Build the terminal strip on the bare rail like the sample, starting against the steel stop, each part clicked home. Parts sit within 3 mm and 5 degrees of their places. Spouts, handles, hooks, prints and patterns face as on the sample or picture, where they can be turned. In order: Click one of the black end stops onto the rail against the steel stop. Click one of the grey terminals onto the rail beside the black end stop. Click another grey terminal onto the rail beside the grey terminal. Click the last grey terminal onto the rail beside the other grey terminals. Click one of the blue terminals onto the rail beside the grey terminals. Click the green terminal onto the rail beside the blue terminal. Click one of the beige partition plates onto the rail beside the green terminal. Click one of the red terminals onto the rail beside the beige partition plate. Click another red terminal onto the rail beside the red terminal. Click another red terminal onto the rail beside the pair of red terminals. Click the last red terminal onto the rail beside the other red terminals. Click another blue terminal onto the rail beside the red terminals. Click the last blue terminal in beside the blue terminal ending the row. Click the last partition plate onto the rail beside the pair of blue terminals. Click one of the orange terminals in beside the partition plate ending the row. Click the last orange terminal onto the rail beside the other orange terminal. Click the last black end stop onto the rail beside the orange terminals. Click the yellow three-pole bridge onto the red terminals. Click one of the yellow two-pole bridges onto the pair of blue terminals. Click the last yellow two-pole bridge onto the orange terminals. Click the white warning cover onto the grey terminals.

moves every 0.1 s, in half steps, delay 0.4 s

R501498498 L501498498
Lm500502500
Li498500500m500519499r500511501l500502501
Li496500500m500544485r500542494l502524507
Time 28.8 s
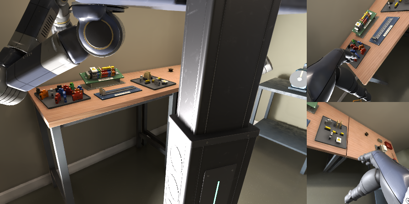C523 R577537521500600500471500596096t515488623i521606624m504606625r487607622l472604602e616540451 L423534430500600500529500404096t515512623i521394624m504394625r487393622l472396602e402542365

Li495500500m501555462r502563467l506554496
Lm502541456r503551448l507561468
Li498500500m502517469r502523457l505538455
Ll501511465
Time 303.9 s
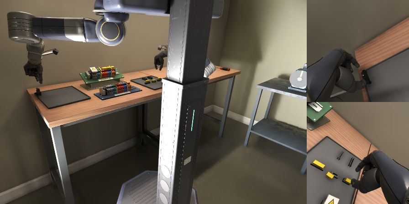C523 R513579599497600502433496574012t515528624i515565625m506543574r490540566l479539560e584564531 L335584511498600502574503432023t515480624i515427626m506456574r490460566l479461560e387510424

hold
L504508501e500498507
L504516501
L503522500
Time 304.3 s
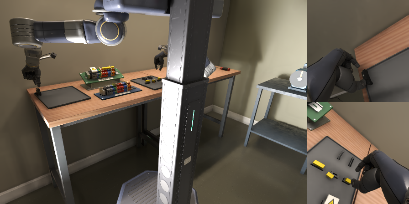C523 R513579599497600502433496574012t515528624i515565625m506543574r490540566l479539560e584564531 L332588511498600502573503432023t515480624i515427626m506456574r490460566l479461560e388514425

L504526498t500495500i499505500
L502522497500500503500i499506500
L501514498t500495500i500506500
L501506498500500500500t500495500i500505500
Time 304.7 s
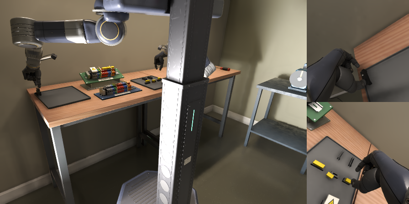C523 R513579599497600502433496574012t515528624i515565625m506543574r490540566l479539560e584563531 L332590511498600502573503432023t515480624i515427626m506456574r490460566l479461560e387514426

Lt500497499i500505499
Lt501490498i502512497m500500498r500500498l500500498
Lt501485496i502517495m500500497r500500497l501500497
L501496498t502483495i503517494m500500497
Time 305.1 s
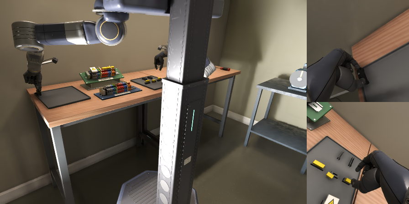C523 R513579599497600502433496574012t515528624i515565625m506543574r490540566l479539560e584564531 L332595511497600502573504432016t515475624i515432626m506456574r490460566l479461560e388517427

L501486498t501484495i502515495m500500497r500500497l501500497
L501472498t501487496i502512496m500500497r500500497
L501448498t501489497i502511497m500500497l500500498
L504426498m500500497r500500497l500500498e500454487
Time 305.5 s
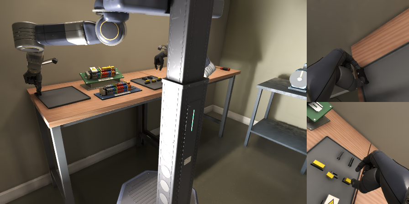C523 R513579599497600502433496574012t515528624i515565625m506543574r490540566l479539560e584564531 L332595511497600502573504432011t515472624i515436625m506456572r490460564l479461558e388517427

L513412500t501487497m500500497l500500498e501446486
L527412501m500500497r500499497l500499498e503448482
L553428503e505446484
L579452505t501489497m500500497l500499498e508448483
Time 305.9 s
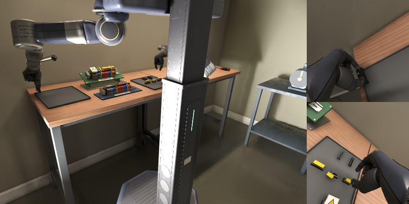C523 R513579599497600502433496574012t515528624i515565625m506543574r490540566l479539560e584564531 L332589511497600502573504432011t515472624i515436625m506456569r491460561l479461555e388514426

L596476505500502500500t501491498i501510497m500499498r499499499e508458486
L605490504t501492498i501509497r499499499l500499499e507472488
L608498504500502500500i500508498m500499499l500499499
L608500506501504498500t501493498r500499499e500508493
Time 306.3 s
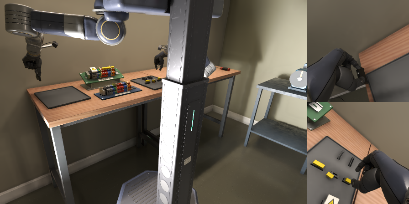C523 R513579598497600502433496574012t515528624i515565625m506543574r490540566l479539560e584563531 L338572512497600503573504432011t515472624i516436625m506456565r491459558l479460553e388502421

L608500506t501490498i501510498r500498499e497520500
L606500505498502499500e496512509
L606498505498504499500t501491498i502509497e496502522
L608500506500504500500t500493499i501507498e494502528
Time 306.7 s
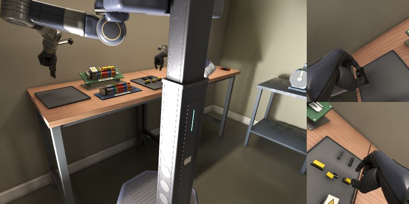C523 R513579599497600502433496574012t515528624i515565625m506543574r490540566l479539560e584563531 L360568513496600503573505431012t515472624i515436625m506455563r490458557l478459551e390494418

L607500511500504500500t500495499i500505499m500500501r500500501l500500501e491506541
L605500517498504499500t500496499i500504499m500501502r500501502e491506558
L603500523498506499500m500501503r500501502l501501502e495506576
L603500530t500497499i500503499m500501504r500501502l501501502e496510588
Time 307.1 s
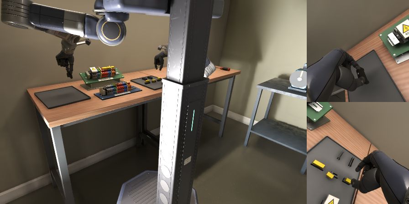C523 R513579599497600502433496574012t515528624i515565625m506543574r490540566l479539560e584564531 L384568514497600503571504430012t515472624i515436626m506455562r490457556l478458551e389497419

L599498538501504498500t500498499r500501503l501501503e504512598
L597498544501504498500t501494499i501506499e514512608
L597500544500504500500t501490498i502510497m500499500r500500499l500500499e523512612
L596500542500504500500t501485496i502515495m500499498e531514609
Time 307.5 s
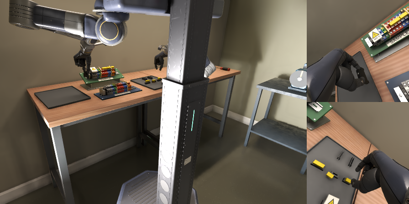C523 R513579599497600502433496574012t515528624i515565625m506543574r490540566l479539560e584564531 L406569518497600502568504427012t515473624i515435625m506456564r490458558l478459552e388498431

L595500544500504500500i502514496r500499497e540512606
L596498545t501487497m500499497l500499498e550514606
L596500545500502500500i502512497r500499498e560516600
L593506543t501488497e562514590
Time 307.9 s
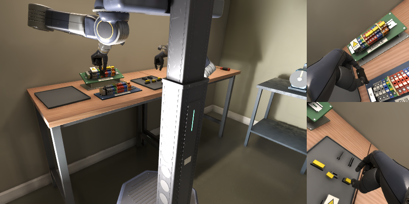C523 R513579599497600502433496574012t515528624i515565625m506543574r490540566l479539560e584564531 L428569527497600503566504425011t515472624i515435625m507456567r490458560l479460554e390500454

L587520538t501490497i502510497e562522577
L573538533t501493498i501508498e562530564
L546560519t500495499i500506499e541538539
L521570508501502498500m500501501r500500501l501500501e526542519
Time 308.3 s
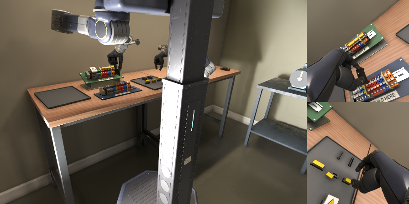C523 R513579599497600502433496574012t515528624i515565625m506543574r490540566l479539560e584564531 L449569538497600503565504424012t515472624i515436625m507455563r490457557l478459552e401503477

L507568500t501493499i501507498e514538508
L500556497t501495499i501505498m500500502
L500540497t500496499i500504499m500500502r500501502l500501501
L500522497t500497499i500503499m500500503l500501502
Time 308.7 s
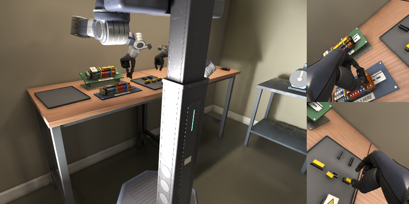C523 R513580599497600502433496574012t515528624i515565625m506543574r490540566l479539560e584564532 L464577545497600502565504424012t515472624i515436626m507455563r490457556l478459551e414510491

L500510497t500493498i501507498
L500502497t500492498i501509498m499500500r499500500l501500500
Lt501488497i502511497m500500498r499499498l500499499
Lt501484496i502516496l500499498
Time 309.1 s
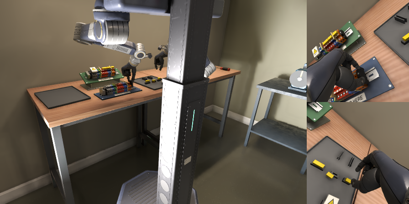C523 R513579599497600502433496574012t515528624i515565625m506543574r490540566l479539560e584563531 L465590546498600503564504423012t516473624i515435625m507456565r490458558l479459552e416517492

Lt501485496i502515496m500499498r500499498
Lt501487497i502514496m500499498
Lt501490498i502511497l500500499
L498498496t500493499i501508498r500500499
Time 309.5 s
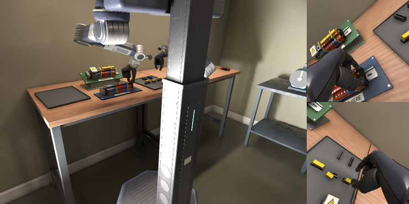C523 R513579599497600502433496574012t515528624i515565625m506543574r490540566l479539560e584563531 L465591546498600503564504423012t515472624i515436625m506456566r490458558l479459553e416518492

Lt500495499i501505499
Lt500496499i500504499m500501502r500500501l501500501
Lt500496499i500503499m500501503r500501503l501501502
Lt500497499i500502499m500501504r500501504l501501503
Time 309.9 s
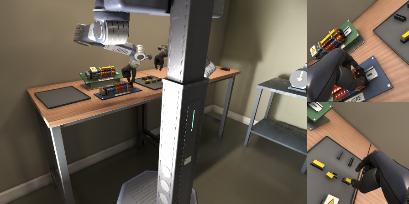C523 R513579599497600502433496574012t515528624i515565625m506543574r490540566l479539560e584563531 L465591546498600503564504423012t515472624i515436626m507455563r490457557l478459552e416518492

L498500499498498503500t500498499m500500504r500501504l501501503
L497502498495498506500m500500504r500501503l500501503
L498504496495498506500t501494499i501506499
L498506496t501489498i502510498m500500501r500500499l501500500
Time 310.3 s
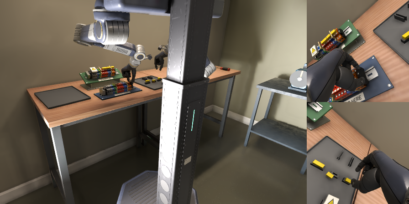C523 R513579599497600502433496574012t515528624i515565625m506543574r490540566l479539560e584563531 L465591545498600503564504423012t515473624i515435626m507456565r490458558l478459553e415518492

L498508496t502483496i503516495m500500498r500499498l501499498
L498508496t501483495i502517494m500500497r500500497
L498514496t501488497i502513496m500500497r500499497l500500498
L498524496t501491498i501509498m500500497l500500498e502506501
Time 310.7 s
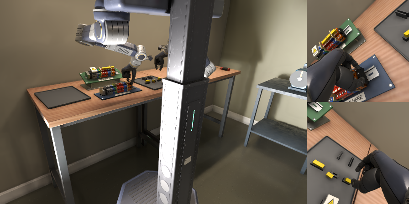C523 R513579599497600502433496574012t515528624i515565625m506543574r490540566l479539560e584563531 L464592545494600500565504424012t515473624i515435625m507456569r490459562l478460556e417518493

L498534496t501493498i501507498m500500497r500499498
L497544498t501492499i501509498m500499498r500499498l500499498
L497552498t502490498i502512497m500499498
L495552496t503484497i503518495m500499499
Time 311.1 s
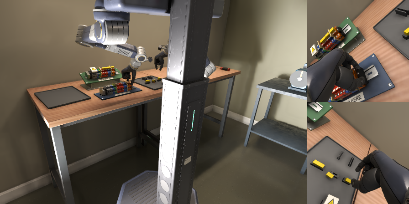C523 R513579599497600502433496574012t515528624i515565625m506543574r490540566l479539560e584563531 L464594545494600500565504424011t515472624i516437625m507456566r490458558l479460553e417519493

L494542495t504481495i504521492
L492522497l500499500
L491506496i503520493e500498500
L491494496500500503500e497486500
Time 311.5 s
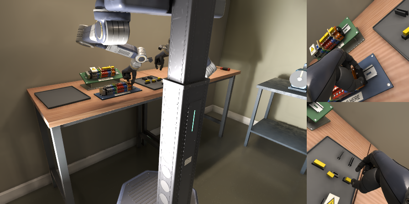C523 R514579598497600503433496574012t515528624i515565625m506543574r490540566l479539560e584563532 L465594545495600501565504424011t513471623i515435625m507455563r490457556l478459551e418519493

L492488494
Lt505484496i501512495
Lt504489498i500508497
Lt503493499i500505498
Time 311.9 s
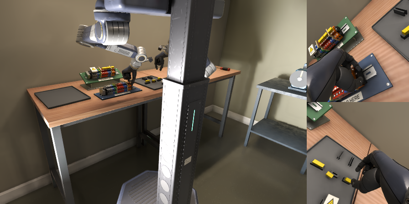C523 R513580599497600502433496574012t515528624i515565625m506543574r490540566l479539560e584564532 L465594546495600499565502424008t511471623i517440625m507455563r490457556l478458551e418519493

Lt503495500i500503499
R496494495 L491490496t501497499i499502499
R493486490 Lt500500499i499500500
R478480479 L492488497t500501500i500499500
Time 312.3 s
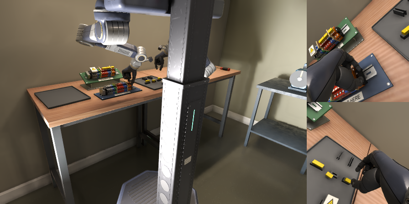C523 R513579599497600502433496574012t515528624i515565625m506543574r490540566l479539560e584564532 L465594545495600499564503423008t512471623i517440625m507455563r490457556l478458551e417518493

R461480463 L491486496t500502500i500497500
R441488448 Lt500503500i500496500
R429500439501500498500e472510517 L494494495t501508500i499491500m500501503r500501502l500501501
R430520440e471516505 Lt502512500i498486500m500501507r500502504l501502505
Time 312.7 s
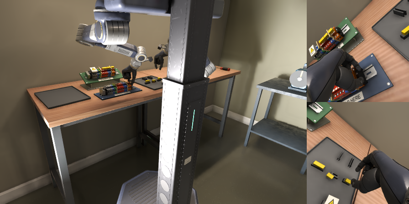C523 R512578598497600502433496574012t515528624i515565625m506543574r490540566l479539560e584563532 L465594545495600499564503423010t512472623i517439625m507455563r490457556l478458551e417518493

R448542453 Lt501513500i498489500m500502507r500501503l500501503
R467554470 Lt501510500i498495500m499500506r500501506l501501505
R485554484 Lt500501501m499500505l501501504
R496544492 Lt501497501r500501505
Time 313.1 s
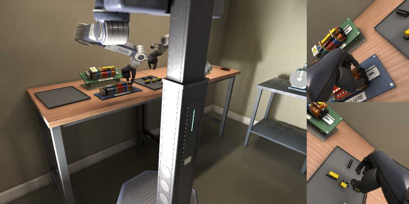C523 R499576587498600503433496574012t515528624i515565625m506543574r490540566l479539560e579564535 L464592545494600500565504424019t514477624i517431625m507456565r490458557l478459552e417517493

R500530497 Lt500496500m500500502l500500502
R500516497 Lt500497500l500500501
hold
hold
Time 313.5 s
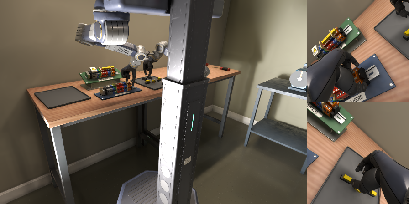C523 R493588581498600503433496574012t515528624i515565625m506543574r490540566l479539560e575570529 L464592545494600499565504424032t515487624i515423625m506457573r490459564l479461558e417517493

hold
hold
hold
R498498496
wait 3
R501506498500498500500
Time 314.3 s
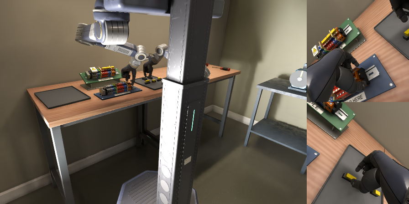C523 R493591581498600503433496574012t515528624i515565625m506543574r490540566l479539560e574572526 L464592545494600500565504424029t515483625i515423625m506457574r490460566l479461559e417517493

R503516500
R503524500
R501526498t500504500i500496500
R500520497t500505500i500495500
R500512497i500495500e504498498
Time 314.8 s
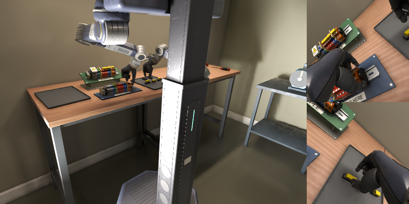C523 R493591581498600503433496574012t515528624i515565625m506543574r490540566l479539560e574572526 L464592545494600500565504424028t515483625i515423625m506457574r490460566l479461559e417517493

R501506498t500504500i501495500e505496504
Rt500504500e502498504
Rt500503499i501496499m500500499r500500499l500500499
Rt500507498i501492497m500500497r500500497l500500498
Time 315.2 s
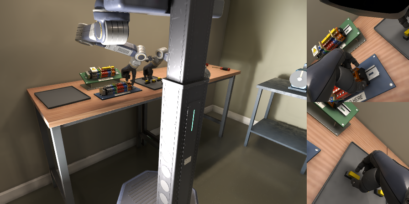C523 R493597582498600503432496574007t515531624i515563626m506543574r490540566l479539560e574573522 L464592545494600500565504424028t515483625i515423625m506457574r490460566l479461559e417517493

R500496497t500509497i501490496l501500497 L500496497
R500488497t501509497i501491497m500500497r500500497 L500486497
R500474497m500500497r500500497l501501497 L500470497
R499452494m500500497r500500497 L500446497
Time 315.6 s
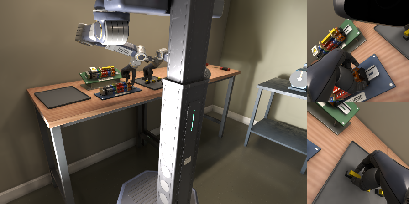C523 R493598582498600503432496574002t515534624i516559626m506543574r490540566l478539560e575573522 L464592545494600499565504424028t515483625i515423625m506457574r490460566l479461559e417517493

R496434492m500500497r500500497l500500498 L495424494e488460493
R482428477m500500497r500500497l500500498 L479418482e472450481
R466436459 L458428466
R447456440m500500497r500501497l500501498 L433452449e435464436
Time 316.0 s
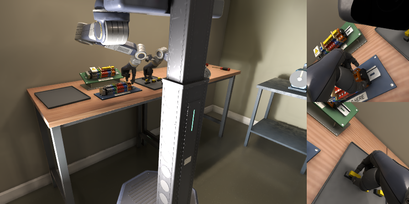C523 R493595582498600503432496574001t515535624i516557625m506544570r490540562l479539556e575572524 L464589545494600500565504424028t515483625i515423625m506457574r490460566l479461559e417516493

R435476426 L417476437e427474417
R432490421500502500500m500500497l500501498 L411492432500500497500e428484400
R432498421500504500500m500501498r499501499 L411496432e433486389
R432500421 L411498432e444482382
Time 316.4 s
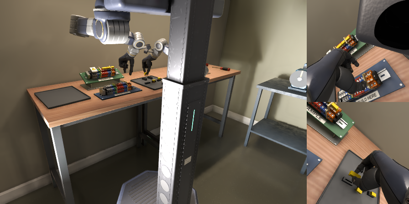C523 R489581577497600503432496574001t515535624i516557625m506544567r490540559l479540553e572569533 L460573542494600500565504424028t515483625i515423625m506457574r490460566l479461559e411507488

R435500421500502500500 L412500431501500498500e455482371
R435500421m500500499r500502499l500501500 L411500432e467484362
R433500422500502500500 L411498432500500497500e481484356
R435502426 L411498432e495480354
